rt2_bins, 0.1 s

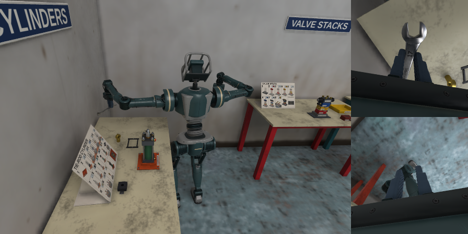R 333 -378 215, 1 -1 -100, -51 -86 0, 25. L 324 660 180, 0 -1 -100, -72 -69 1, 19. Base. Camera -1337 557 967, 84 -25 -48, -26 -96 5

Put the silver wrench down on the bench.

0 128 128 128 128 128 128 197 120 139 114 128 127 146 255 128 128 128
